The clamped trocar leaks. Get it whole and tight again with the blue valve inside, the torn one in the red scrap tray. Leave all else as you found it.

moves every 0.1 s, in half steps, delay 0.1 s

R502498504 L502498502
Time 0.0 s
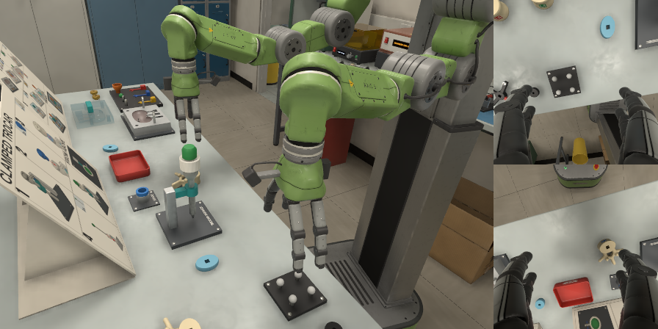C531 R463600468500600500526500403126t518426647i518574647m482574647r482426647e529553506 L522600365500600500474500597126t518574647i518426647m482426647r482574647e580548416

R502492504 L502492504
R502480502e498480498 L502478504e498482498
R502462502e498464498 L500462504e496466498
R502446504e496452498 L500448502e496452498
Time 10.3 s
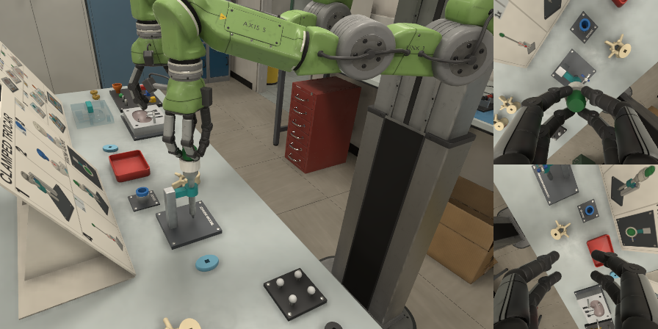C531 R449576451500600500401500486048t518468646i518532647m482532647r482468647e515541480 L474584404500600500538500592010t519515646i518488647m482493647r482510647e551532409

Li500511496
hold
hold
L504480500500496500500
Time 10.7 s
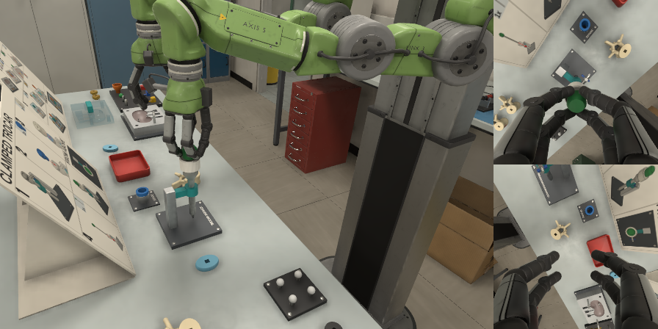C531 R449576451500600500401500486048t518468646i518532647m482532647r482468647e515541480 L474584404500600500538500592005t519512646i518490646m482494646r482508646e551532409

L504458500502492500500
L504430500502490500500
L504410500500490500500
L504394500500488500500t499495498i500509496m500507496r500490496
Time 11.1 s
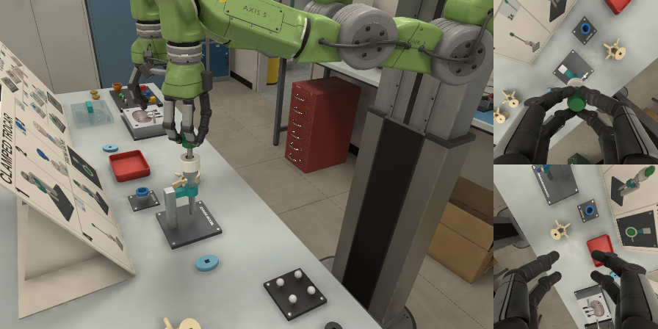C531 R449576451500600500401500486048t518468646i518532647m482532647r482468647e515541480 L474571404500600500533500595002t519510645i518492646m482495645r482507646e550524409

L504388500500488500500t499494498i500510496m500509496r500489496e484432498
Re496502498 L504388500500488500500i500511495m500510495r500488495e482432498
L502394500500488500500
L504412496500488498500e483442496
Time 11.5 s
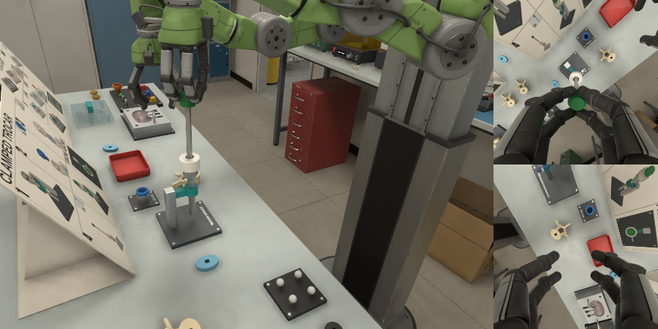C531 R449576451500600500401500486048t518468646i518532647m482532647r482468647e515541480 L474549404499600500524500597001t519510645i518493645m482495645r482506646e549510409

L505432489500488498500t499494497
L504456467500486500500
R505498495500502500500 L505470443500486500500
R512498482500506500500 L510486414500488500500
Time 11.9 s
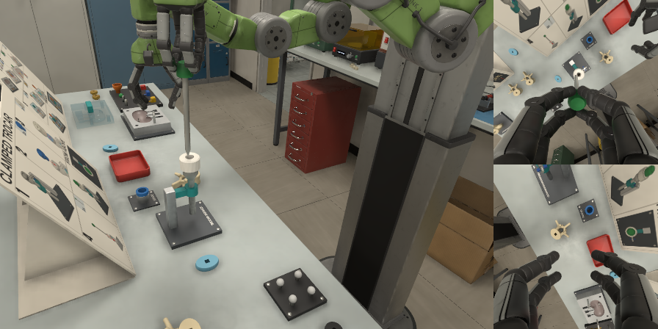C531 R449576451500600500401500487048t518468646i518532647m482532647r482468647e515541480 L474539398500600500515500599001t519510645i518493645m482495645r482506646e547502406

R522498465500510500500 L512496396500488500500
R535498439500516502500 L513502386500488500500
R547500418500518502500 L511500388500488500500e487506445
R553500405500518500500 L511498388500488500500
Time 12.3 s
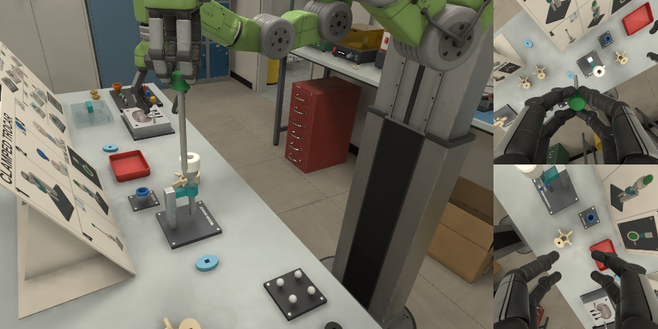C531 R455576440499600500400499496048t518468646i518532647m482532647r482468647e518542476 L476539376500600500507499600001t519510645i518493645m482495645r482506646e546501396

R557500401500518500500 L511500388498488502500
R559498398498520500500 L511500390498488502500
R559502398498520500500 L511502392498488500500
R555508403498518500500e502502468 L510498400498490500500e483500442
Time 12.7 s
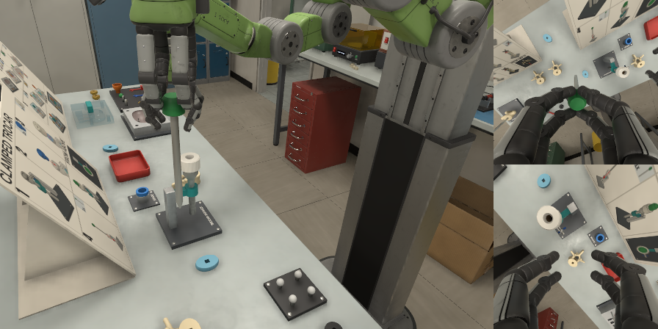C531 R466577419499600500401499510048t518468646i518532647m482532647r482468647e521542466 L477539353501600501498499600001t519510645i518493645m482495645r482506646e544501384

R550520414500518498500e511496456 L508500414498492502500e486498449
R537536439500518498500 L507500439498494502500
R522548465498518500500 L504498463
R509546489496516500500 L502496486
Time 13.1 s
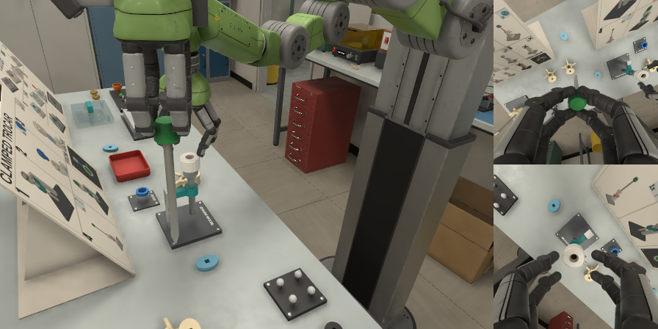C531 R474584404500600501403500523048t518468646i518532647m482532647r482468647e522546459 L478540339500600501493499600001t519510645i518493645m482495645r482506646e543499376

R502534502498514500500
R501520506
R503510506500504502500 L503498506
R502502504
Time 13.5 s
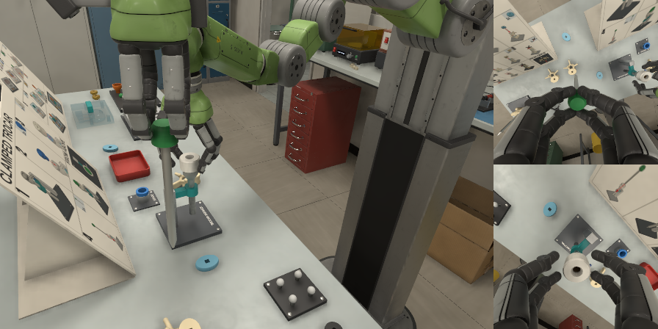C531 R474589404500600500404500529048t518468646i518532647m482532647r482468647e522553458 L478540338500600500494500600001t519510645i518493645m482495645r482506646e543500376

R502500502498502500500
hold
R502498504500500500500
R500496504
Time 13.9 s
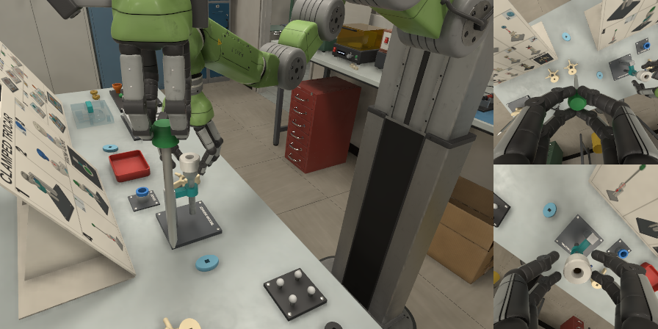C531 R474590404500600500405500530048t518468646i518532647m482532647r482468647e522554458 L478540338500600500494500600001t519510645i518493645m482495645r482506646e543500376

hold
hold
hold
R502498504 L503498506
R503498506 L503498508
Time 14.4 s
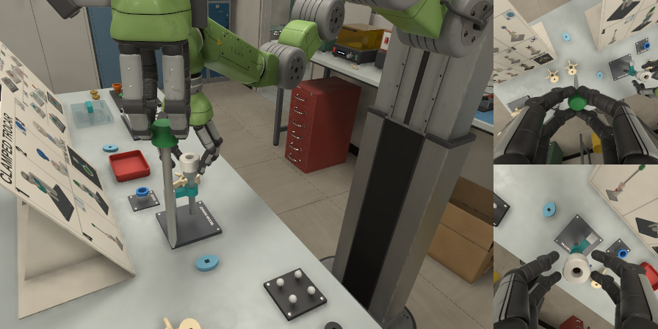C531 R474590404500600500405500530048t518468646i518532647m482532647r482468647e522554458 L478540338500600500494500600001t519510645i518493645m482495645r482506646e543500376

hold
hold
hold
Rt500502500i500497500m500497500r500503500
Rt500507500i500492500m500492500r500508500
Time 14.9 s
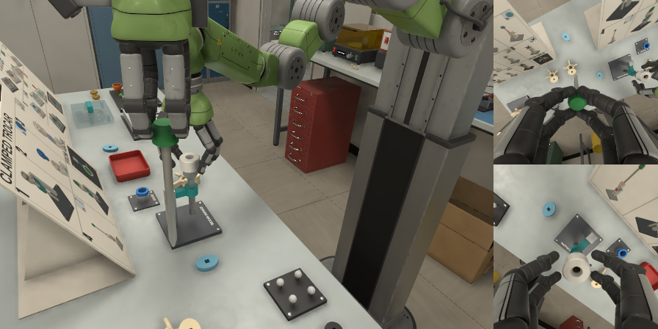C531 R474590404500600500405500530047t518468646i518531647m482531647r482469647e522554458 L478540339500600500494500600001t519510645i518493645m482495645r482506646e543500376

Rt500512500i500488500m500488500r500512500
Rt500511500i500488500m500488500r500512500
Rt500505500i500495500m500495500r500505500
Rt500504498i500491496m500490496r500509496
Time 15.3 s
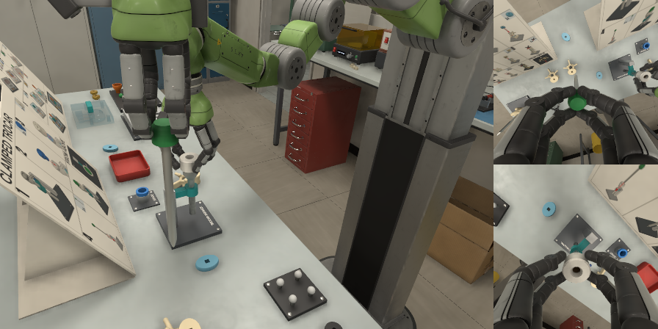C531 R474590404500600500405500530024t518480646i518520647m482522647r482479647e522554458 L478540339500600500494500600001t519510645i518493645m482495645r482506646e543500376

Rt500512494i500479490m500477490r500522490
Rt500521490i500468483m500466482r500533483
R502496502500494500500t500522489i500466481m500463480r500536480
R502494504500458500500i500466481m500462479r500537479
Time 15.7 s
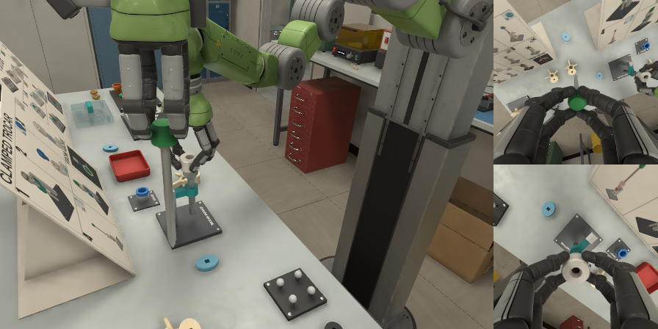C531 R473590404500600500404500529015t519485644i518516645m482519645r482481645e522554458 L478540339500600500494500600001t519510645i518493645m482495645r482506646e543500376

R504494504498416500500t499518492i500469484m500465482r500536481
R502494504498390500500t499513494i500475488m500472487r500528487
R503494506500384500500t499516492i500472485m500469484r500532484
R503494506500384500500t499519490i500468482m500465481r500536481
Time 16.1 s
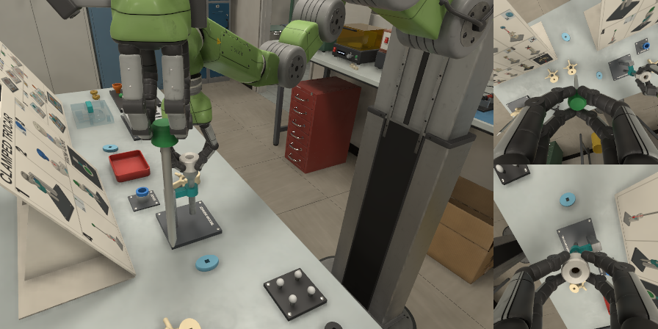C531 R474590404500600500407500462015t519485644i518516645m482519645r482481646e523553459 L478540339500600500494500600001t519510645i518493645m482495645r482506646e543500376

R501494506500384500500t499520489i500467480m500463479r500537479
R501494506500384500500
R501494506500384500500t499520490i500467481
R500494504500382500500
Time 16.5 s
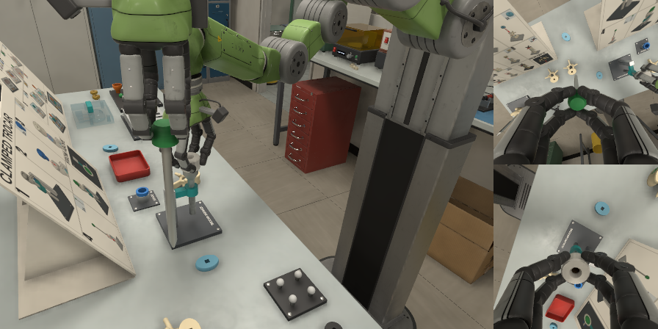C531 R474590405500600500465500406015t519485644i518516645m482519645r482481645e523550460 L478540338500600500494500600001t519510645i518493645m482495645r482506646e543500376

R500494504500384500500
R500494504498384500500
R498494504500384500500
R500494502500384500500
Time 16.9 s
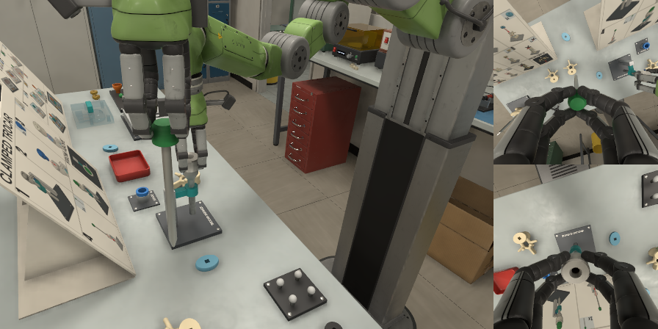C531 R474590405500600500554500416015t519485644i518516645m482519645r482481645e524548461 L478540339500600500494500600001t519510645i518493645m482495645r482506646e543500376

R500494502500382502500
R500494502500382500500
R500494502500384500500
R500494502500384500500
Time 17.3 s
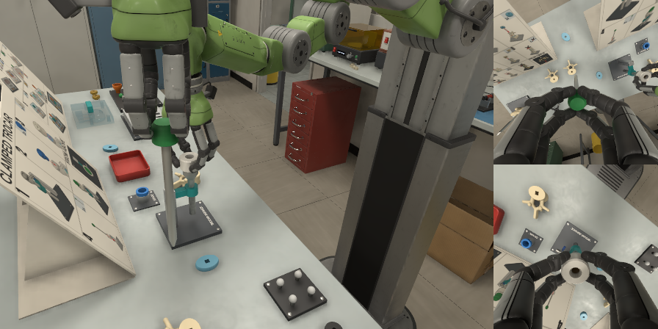C531 R474590405500600500596500473015t519485644i518516645m482519645r482481645e524544461 L478540339500600500494500600001t519510645i518493645m482495645r482506646e543500376

R500494500500384502500
R502494500500384502500
R502494500500384500500
R502494500500384500500
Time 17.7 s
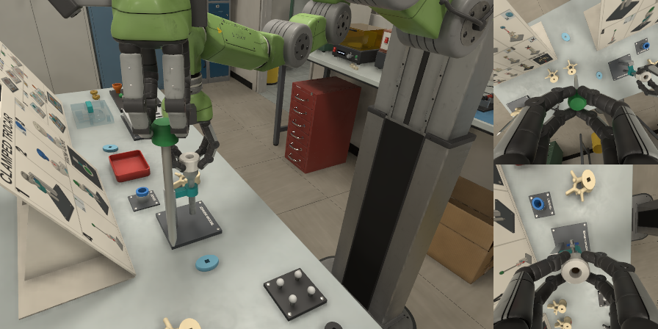C531 R473590405500600500585500552015t519485644i518516645m482519645r482481645e525541462 L478540339500600500494500600001t519510645i518493645m482495645r482506646e543500376

R504494500500384500500
R504494502500384500500
R504494502500382500500
R504494502498384500500
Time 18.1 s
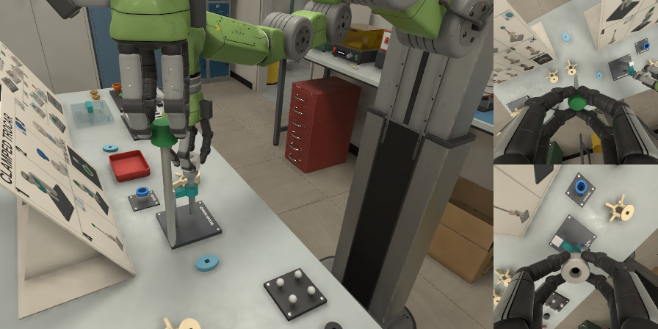C531 R473590405500600500520499598015t519485644i518516645m482519645r482481645e525537462 L478540339500600500494500600001t519510645i518493645m482495645r482506646e543500376

R504494502498384500500
R504494504500384500500
R504494504500382500500
R504494504500384500500
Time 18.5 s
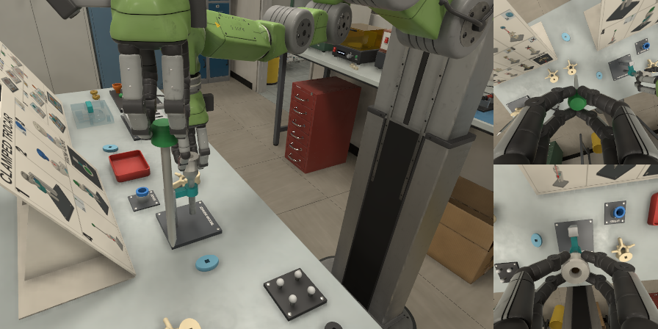C531 R473590405500600500433500574015t519485644i518516645m482519645r482481645e525533462 L478540338500600500494500600001t519510645i518493645m482495645r482506646e543500376

R504494504500386500500
R504494504500406500500e498476498 Le496502496
R505494505498428500500
R505494505498442500500
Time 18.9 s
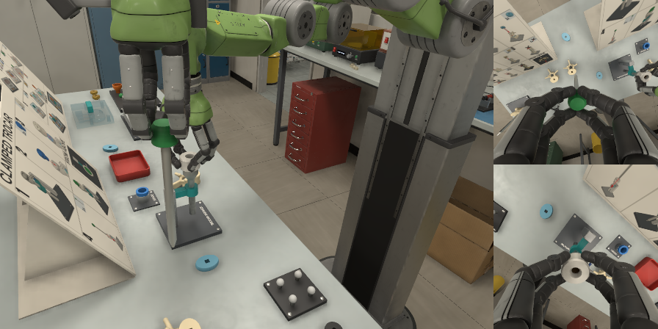C531 R473590404500600500404500526015t519485644i518516645m482519645r482481645e526530463 L478539338500600500494500600001t519510645i518493645m482495645r482506646e543500376

R503494506500446500500
R503494506500460500500
R503494506500482500500
hold
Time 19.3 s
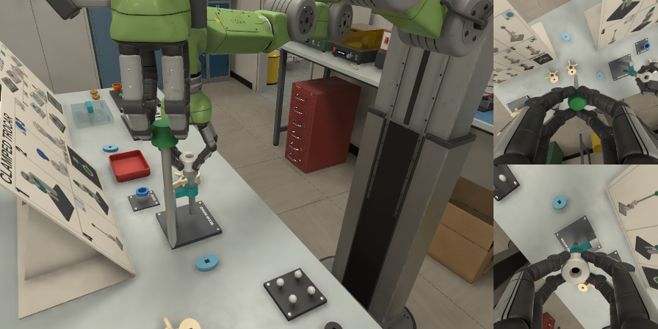C531 R473589404500600500400500499015t519485644i518516645m482519645r482481645e526528463 L478540338500600500494500600001t519510645i518493645m482495645r482506646e543500376

hold
R502498504500500500500
hold
hold
hold
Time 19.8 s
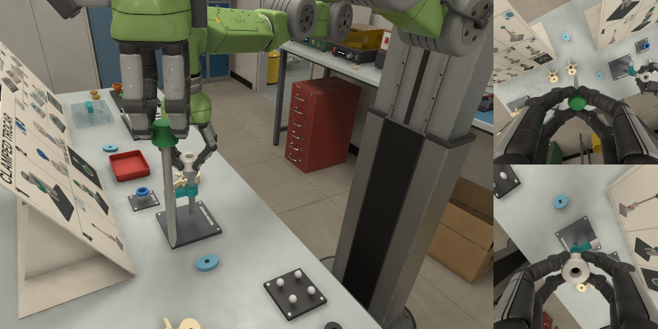C531 R473590404500600500400500498014t519485644i518516645m482519645r482481645e526527463 L478540339500600500494500600001t519510645i518493645m482495645r482506646e543500376

R502498504500500500500
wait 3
Rt499517492i500471485m500468484r500532484
Rt500507497i500487495m500486495r500515495
Rt500499500i500500501m500500501r500500501
Rt500499500i500501500m500501500r500499500
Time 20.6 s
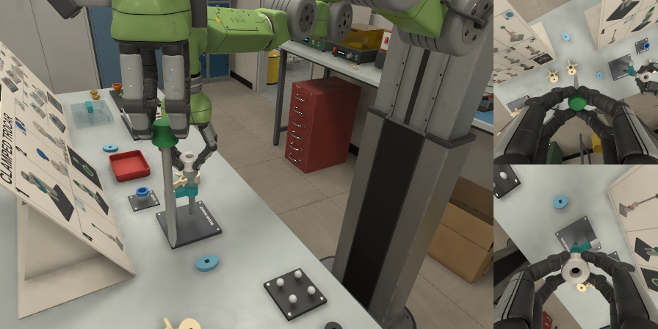C531 R473589404500600500400500498016t519484644i518516645m482519646r482480646e526527462 L478540339500600500494500600001t519510645i518493645m482495645r482506646e543500376

Rt500499500i500501500m500501500r500499500
Rt500499499i500501499m500501499r500499499
Rt500496500i500504500m500504500r500496500
Rt499491501i500509500m500507500r500493500
Rt499488503i500511501m500507501r500493501
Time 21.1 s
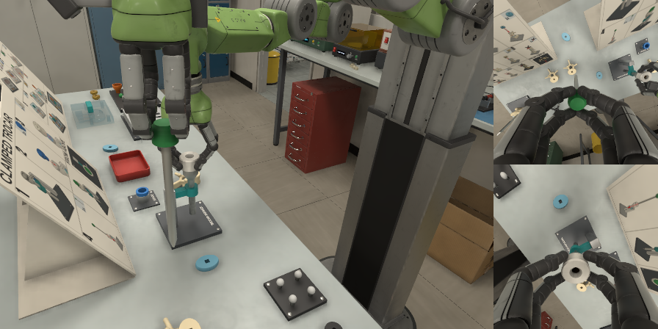C531 R474590405500600500400500498028t519478644i518522645m482525646r482475646e526527462 L478540339500600500494500600001t519510645i518493645m482495645r482506646e543500376

R500498502t499493502i500507501m500504500r500496500
R500498502500504500500i500503501r500499500
R500496504500538500500
R502494504500582500500
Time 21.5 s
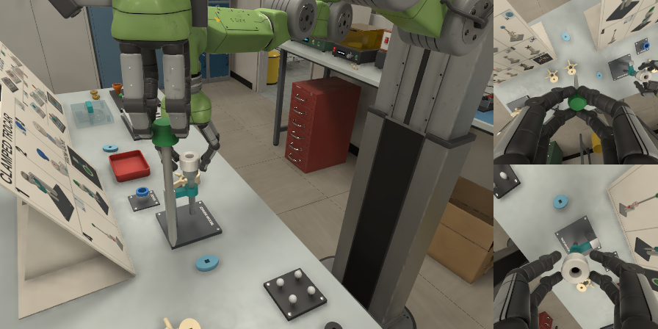C531 R473589405500600500400500508042t518471646i518529647m482528646r482471646e525527462 L478540339500600500494500600001t519510645i518493645m482495645r482506646e543500376

R502496504498610500500
R502496504498616500500
R502498504500616500500
R502498502500616500500
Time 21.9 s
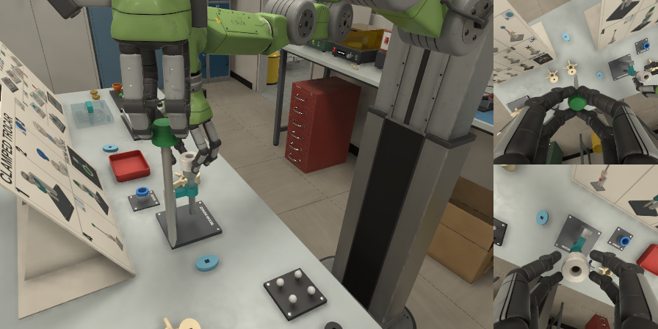C531 R473589405500600500428500569042t518471646i518529647m482528646r482471646e526531463 L478540339500600500494500600001t519510645i518493645m482495645r482506646e543500376

R500500502500616500500
R502500502500616500500
R502498504500618500500
R502498504500618500500
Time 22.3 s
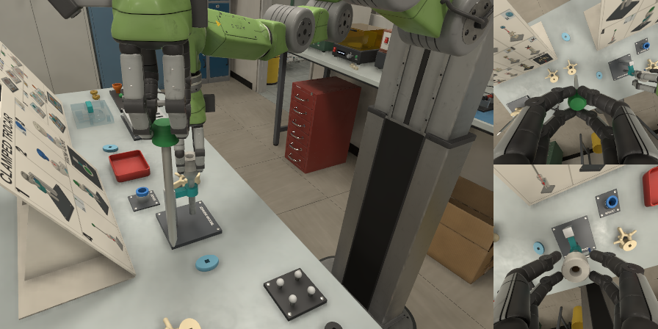C531 R473589405500600500502500600042t518471646i518529647m482528646r482471646e525536462 L478540339500600500494500600001t519510645i518493645m482495645r482506646e543500376

R500498504500616500500
R502498502500616500500
R502498502500616500500
R502498502500616500500
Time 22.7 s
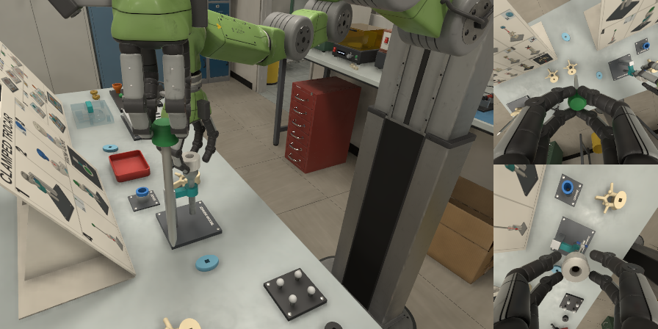C531 R474589405500600500575500566042t518471646i518529647m482528646r482471646e525540462 L478540339500600500494500600001t519510645i518493645m482495645r482506646e543500376

R500498502500616500500
R502500502500616500500
R502498502500616500500
R502498502500616500500
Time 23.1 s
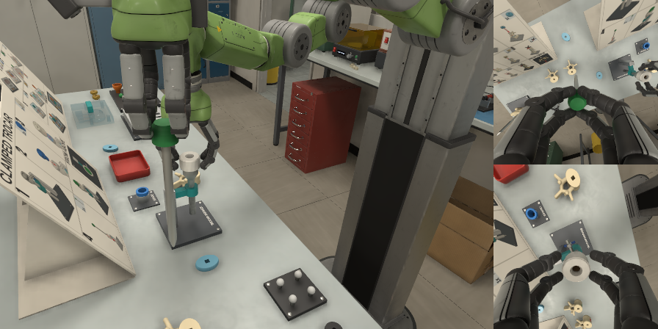C531 R473589405500600500598500480042t518471646i518529647m482528646r482471646e524543461 L478540339500600500494500600001t519510645i518493645m482495645r482506646e543500376

R502498504500616500500
R500498504500616500500
R502500502500616500500
R500498502500616500500
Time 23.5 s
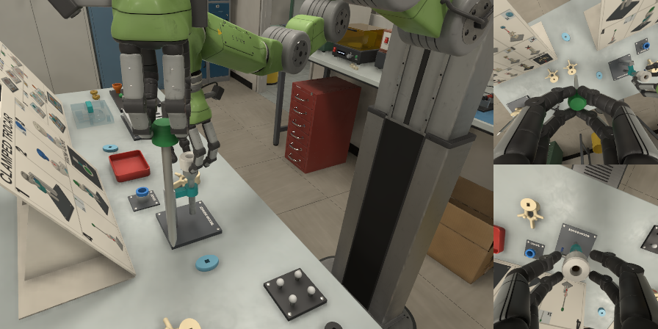C531 R473589405500600500560500420042t518471646i518529647m482528646r482471646e524547460 L478540339500600500494500600001t519510645i518493645m482495645r482506646e543500376

R502498502498616500500
R502498502498616500500
R502498504500616500500
R502498504500618500500
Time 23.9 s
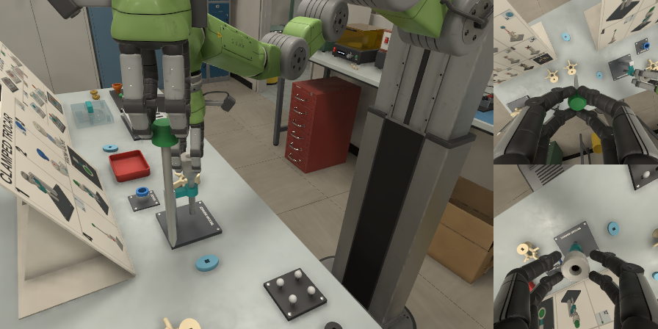C531 R473589405500600500482500402042t518471646i518529647m482528646r482471646e523550460 L478540339500600500494500600001t519510645i518493645m482495645r482506646e543500376

R502498502500616500500
R502498502500616500500e495504495
R500498504500616500500e496498496
R502498504498616500500
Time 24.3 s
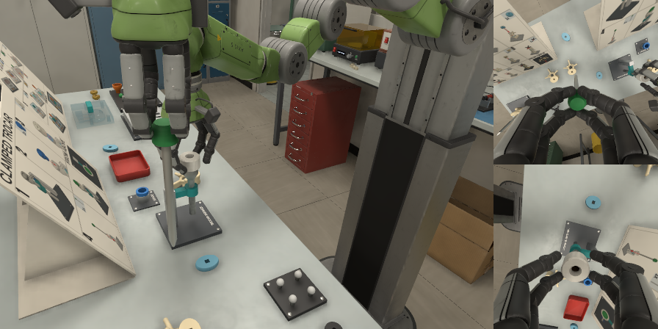C531 R473589405500600500416500446042t518471646i518529647m482528646r482471646e523551459 L478540339500600500494500600001t519510645i518493645m482495645r482506646e543500376

R502498504498616500500
R502498502500614500500
R500498504500580500500
R502498504500536500500
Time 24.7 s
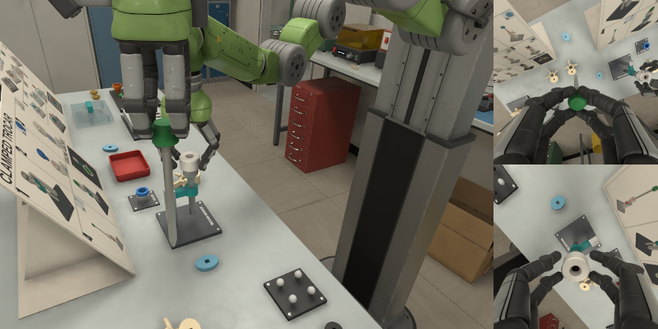C531 R473589405500600500403500523042t518471646i518529647m482528646r482471646e522553459 L478540339500600500494500600001t519510645i518493645m482495645r482506646e543500376

hold
R502496502
Rt500501500i500498500m500499500r500501500
Rt500507500i500493500m500494500r500506500
